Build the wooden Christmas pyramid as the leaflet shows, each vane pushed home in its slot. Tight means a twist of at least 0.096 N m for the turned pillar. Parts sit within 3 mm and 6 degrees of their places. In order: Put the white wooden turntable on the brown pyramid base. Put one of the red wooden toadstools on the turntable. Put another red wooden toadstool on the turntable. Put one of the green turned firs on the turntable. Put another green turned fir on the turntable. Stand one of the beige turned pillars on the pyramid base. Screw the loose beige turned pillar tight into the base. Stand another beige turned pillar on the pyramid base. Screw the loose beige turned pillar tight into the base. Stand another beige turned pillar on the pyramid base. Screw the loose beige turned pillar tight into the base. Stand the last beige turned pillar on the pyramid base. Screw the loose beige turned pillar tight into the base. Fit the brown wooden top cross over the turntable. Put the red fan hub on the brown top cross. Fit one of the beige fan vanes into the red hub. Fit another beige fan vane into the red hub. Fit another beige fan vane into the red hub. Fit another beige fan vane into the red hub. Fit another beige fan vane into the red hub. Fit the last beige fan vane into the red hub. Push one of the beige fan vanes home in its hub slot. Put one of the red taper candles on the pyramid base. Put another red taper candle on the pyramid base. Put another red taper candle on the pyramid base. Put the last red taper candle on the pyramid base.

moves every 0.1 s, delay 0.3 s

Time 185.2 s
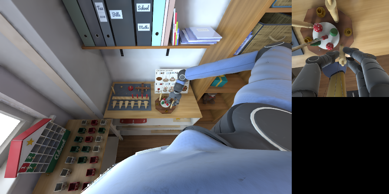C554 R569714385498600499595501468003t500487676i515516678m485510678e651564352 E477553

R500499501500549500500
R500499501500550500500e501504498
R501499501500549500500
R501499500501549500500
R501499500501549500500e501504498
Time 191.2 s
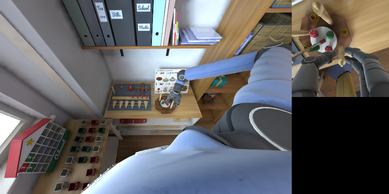C554 R570715386501600501595500468020t500478676i515521678m485520678e651565352 E477553

Rt500505500i500494500
R500498499500498500500t500502500m500495500
Ri500500499m500499499
R500499498t500505497i500498498m500496498
Rt500510496i500496497m500494497
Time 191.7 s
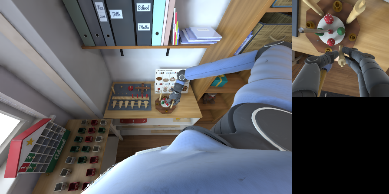C554 R570714386500600500597500523007t500484677i515513678m485515678e650563353 E477553

R499499499500503500500t500510496i500494498m500493498
R500498499500518500500
R500498500500537500500m500493498e501501499
R500498500501548500500
R500498500501550500500t500509496
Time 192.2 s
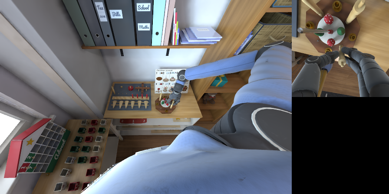C554 R570714386500600501598500519005t500486676i515512677m485514678e650563353 E477553

R501498500500550500500
R501498500500550500500e501502499
R501498500500550499500
R501498500500550499500
R501499499501550500500
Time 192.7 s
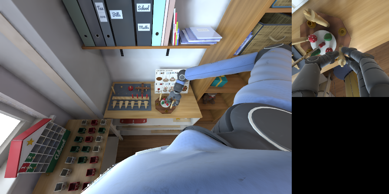C554 R570714386500600500578500438005t500485676i515511677m485514678e651565351 E477553

R501498499501549500500e503501497
R501498499500549500500
R501499499500550500500
R501498498500550499500
R501498498501550499500e502502498
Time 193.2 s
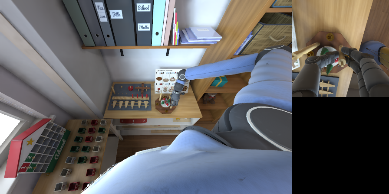C554 R571714387500600500499500400005t500486676i515511677m485514678e652567351 E477553

R501499497501550500500
R500498497500550500500
R500498497500550500500
R500499497500550499500e502502498
R499498497500550499500
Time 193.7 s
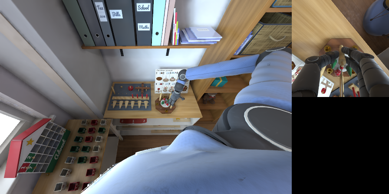C554 R572714386500600500420500440004t500486676i515511677m485514678e653568349 E477553

R499498497500549500500
R499499497501549500500e503501497
R499498497501550500500
R498498497500550500500
R498499497500550500500
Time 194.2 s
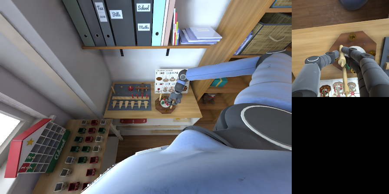C554 R572714385500600499403500525004t500486676i515511677m485514678e654570348 E477553

R498499498500550500500
R497498498500550500500e499502500
R497498498500550500500
R497499499500549500500
R498498499500545500500t500506498i500496499m500495498
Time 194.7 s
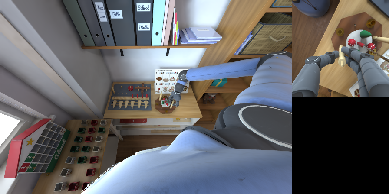C554 R571714385499600500461500592004t500486676i515511677m485514678e655571346 E477553

R498498499500528500500t500502500i500499500m500498500
Rt500499500i500501500m500501500
Rt500498500i500503500m500502500
Rt500497500i500504500m500504500
Rt500497500
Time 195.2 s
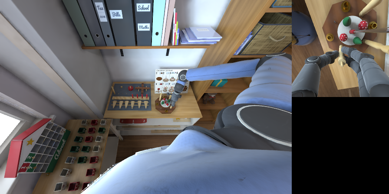C554 R570714385499600500530500595006t500485677i515511678m485514678e655573346 E477553

Ri500503500
Ri500501500m500502500
Rm500501500
Ri500501500
R500499498500496500500t500498500i500504500m500502500
R501499499500479500500t500497500e499496502
R502499499500462500500
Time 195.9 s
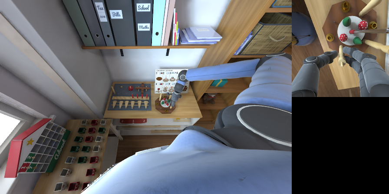C554 R570714385499600500529500596014t500481677i515516678m485519678e655573346 E477553

R501498500500453500500i500502500
R501498499500451500500
R500498500500451500500e498497503
R501499500500451500500
R500498501500450500500
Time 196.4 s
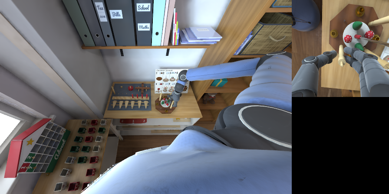C554 R571714385499600499483500599020t500478677i515520678m485521678e655571347 E477553

R501499500500450499500
R500498500500450500500e497498503
R500498500500451500500
R499498500500451500500
R499499499500450500500e498497503
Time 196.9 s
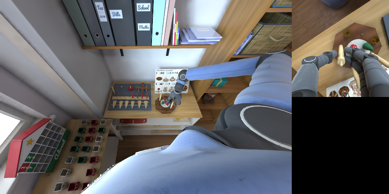C554 R572714385500600499412500548020t500478677i515520678m485521678e654570348 E477553

R499499500500450500500
R499498500500450500500
R499498499500451500500e498496503
R499498499500451500500
R498498500500450500500
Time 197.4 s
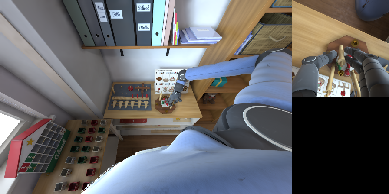C554 R571715386500600499408500460020t500478677i515520678m485521678e653569349 E477553

R498499499500450500500
R498499500500450500500e498496503
R498498499500451500500
R498498499500451500500
R499499497500450500500
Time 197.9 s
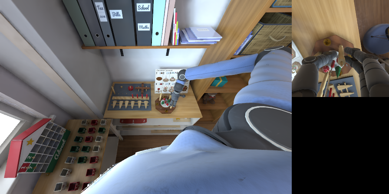C554 R571714386501600500475500403020t500478677i515520678m485521678e652567350 E477553

R499498498500450500500e500496501
R499498498500450500500
R498498498500451500500
R499499497500451500500t500501500m500498500
R499498498500450501500t500505500i500496500m500494500e500494501
